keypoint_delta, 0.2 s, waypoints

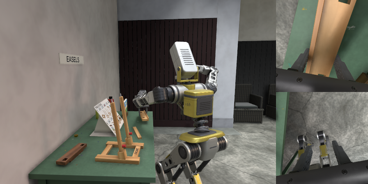R 379 213 1593, 0 100 0, 90 0 44, 50. L 43 468 1723, 0 100 1, -99 0 -11, 58. Base. Camera 1198, 0 14 99, 100 1 0

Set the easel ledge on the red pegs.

R500500499501500502501500501 L506414478498495535477503500 B500500500
